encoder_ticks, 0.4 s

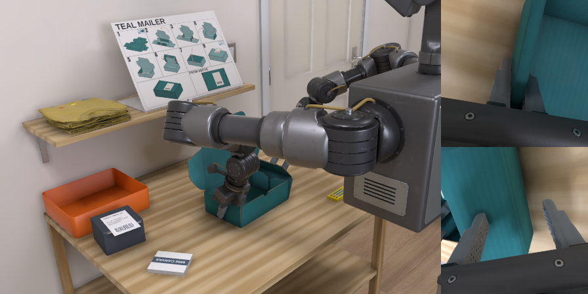R joints 91 32 -110 96 -37 4 -27, 580 -98 96, 17 53 -83, 8 -84 -53, 64. L joints 89 20 -117 103 -62 -33 -3, 566 170 23, 44 5 -90, 10 -99 -1, 9. Torso joints 729. Camera -368 898 714, 73 -57 -37, -63 -77 -6
3089,2407,791,3145,1632,2092,1745,64,3062,2276,716,3218,1338,1676,2013,9,729

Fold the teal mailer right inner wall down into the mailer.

3045,2406,812,3190,1699,1961,1757,69,3059,2273,714,3217,1339,1665,2018,0,729
